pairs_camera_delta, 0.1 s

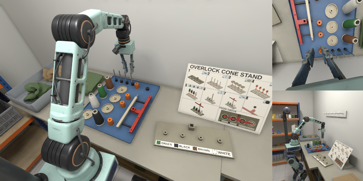R -44 -129 909, 11 73 68, -95 -13 29, 26. Base. Camera 757, -11 -72 -68

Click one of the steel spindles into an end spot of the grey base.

position x=-1 y=-19 z=+53 rotation rx=+0.5 ry=+0.4 rz=+0.2 | base forward=+0 left=+0 turn_left=+0.0
